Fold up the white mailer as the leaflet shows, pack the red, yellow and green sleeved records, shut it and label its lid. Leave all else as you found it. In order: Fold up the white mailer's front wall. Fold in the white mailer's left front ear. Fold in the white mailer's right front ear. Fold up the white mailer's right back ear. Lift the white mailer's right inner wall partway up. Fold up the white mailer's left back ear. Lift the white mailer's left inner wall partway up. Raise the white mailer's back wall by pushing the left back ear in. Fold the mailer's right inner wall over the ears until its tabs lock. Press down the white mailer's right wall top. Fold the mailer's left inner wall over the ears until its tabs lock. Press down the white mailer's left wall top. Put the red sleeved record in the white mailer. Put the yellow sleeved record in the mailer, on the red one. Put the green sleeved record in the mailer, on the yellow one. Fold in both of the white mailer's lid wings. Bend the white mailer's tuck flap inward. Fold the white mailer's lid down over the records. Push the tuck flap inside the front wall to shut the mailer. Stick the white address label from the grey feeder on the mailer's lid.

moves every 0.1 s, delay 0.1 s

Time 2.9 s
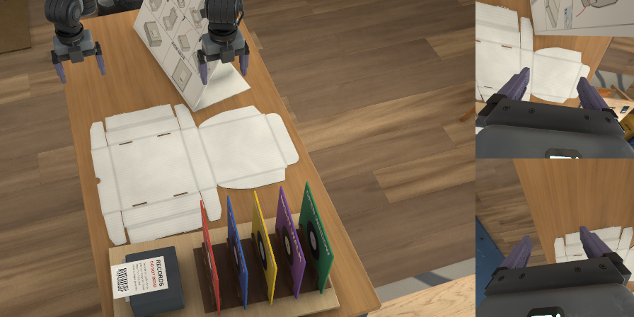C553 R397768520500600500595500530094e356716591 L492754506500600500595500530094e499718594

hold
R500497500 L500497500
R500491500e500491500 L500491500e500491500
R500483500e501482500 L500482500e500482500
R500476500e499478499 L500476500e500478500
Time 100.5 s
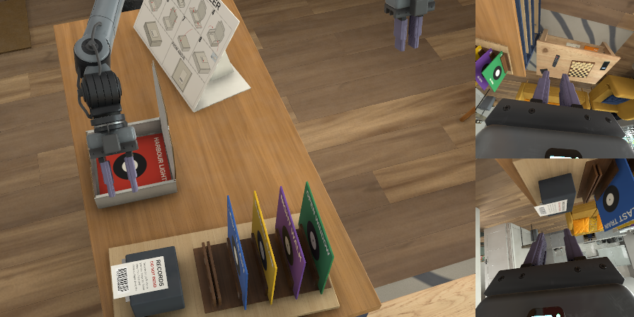C553 R444742406520565426597496523036e435687536 L597715490510594467595500530023e566689590

R539488466499501501500
R545491475
R549494485500500501500
R552498495500500501500
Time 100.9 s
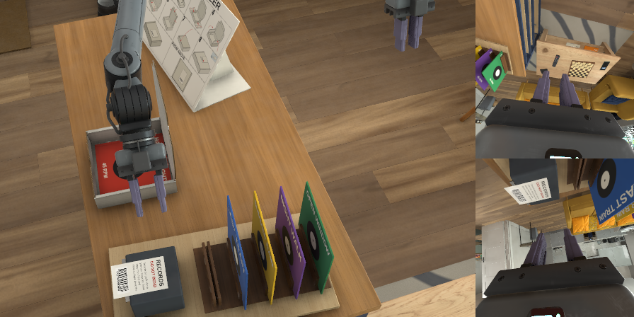C553 R462737393518564425598498522036e445685523 L597715490510594467595500530023e566689590

R554501502
R554503506
R554502506500501501500
R554502506
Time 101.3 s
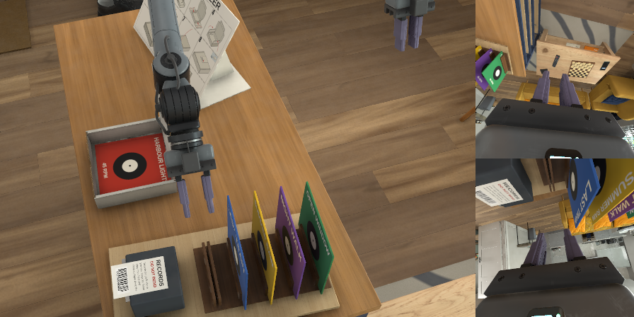C553 R485738394517565426598499522036e455686522 L597715490510594467595500530023e566689590

R554502506
R553503506
R550501506
R531500504499500501500
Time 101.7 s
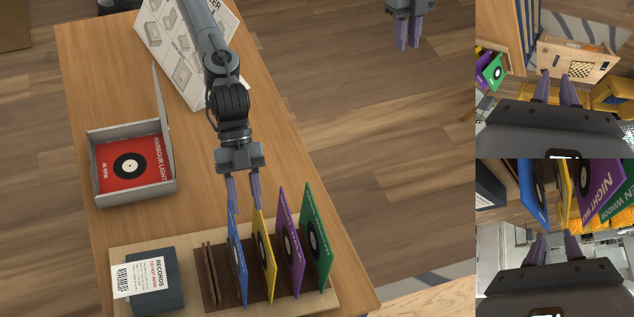C553 R509739396517565425598499521036e467684520 L597715490510594467595500530023e566689590

R510500501
R499501500500500500500
hold
R500503500
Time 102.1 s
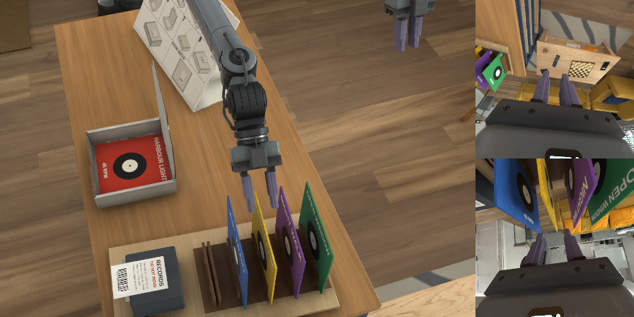C553 R514739397516564425598500521036e471683519 L597715490510594467595500530023e566689590

R500519501
R500535502
R500535503
R500525502
